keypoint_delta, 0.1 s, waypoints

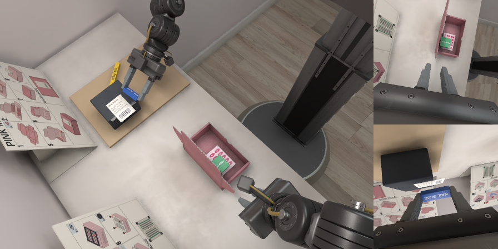R -224 734 441, -53 54 -66, 77 -1 -63, 61. L 95 638 93, -27 91 32, 75 0 66, 23. Base. Camera 864, -7 91 40, 100 7 0

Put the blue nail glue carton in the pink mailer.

R550513479501492492495492499 L500500500 B500500500
